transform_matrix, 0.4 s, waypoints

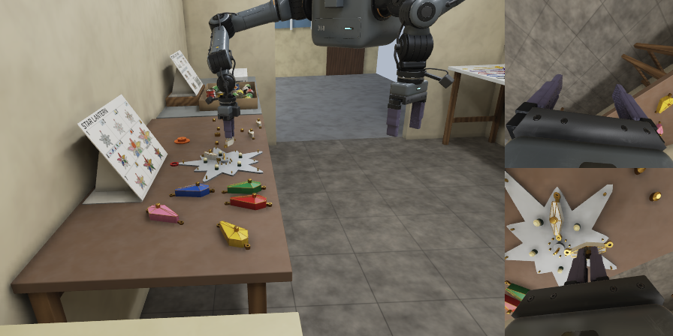R 437 -223 95, 0 0 -100, -83 -57 0, 12. L 300 451 244, 0 0 -100, 100 0 0, 94. Base. Camera 1183 987 545, -53 -75 -39, -81 59 -4
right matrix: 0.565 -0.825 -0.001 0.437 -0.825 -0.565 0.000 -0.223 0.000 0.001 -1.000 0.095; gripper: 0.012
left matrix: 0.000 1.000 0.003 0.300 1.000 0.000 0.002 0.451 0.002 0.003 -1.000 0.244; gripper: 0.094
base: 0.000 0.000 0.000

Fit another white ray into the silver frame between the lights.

right matrix: 0.577 -0.817 0.002 0.439 -0.817 -0.577 0.002 -0.214 0.000 -0.003 -1.000 0.090; gripper: 0.000
left matrix: 0.000 1.000 0.003 0.300 1.000 0.000 0.001 0.450 0.001 0.003 -1.000 0.244
